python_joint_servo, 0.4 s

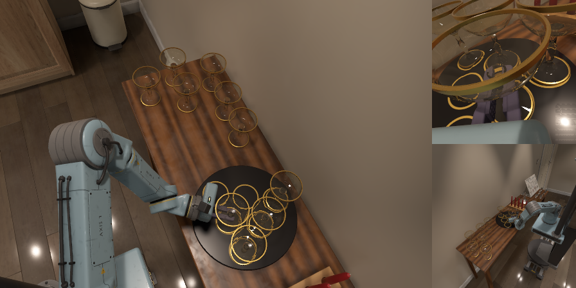R joints -75 63 -27 127 -102 68 -14, 442 181 79, 79 -60 -12, -60 -80 -1, 9. Torso joints 493. Camera 248 -12 980, 25 41 -88, 90 -43 6
arm.servo_j([-1.317, 1.098, -0.480, 2.216, -1.786, 1.187, -0.252])
arm.gripper.move(0.009)
torso.move(0.493)

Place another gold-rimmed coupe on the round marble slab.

arm.servo_j([-1.314, 1.101, -0.480, 2.213, -1.787, 1.185, -0.251])
arm.gripper.move(0.019)
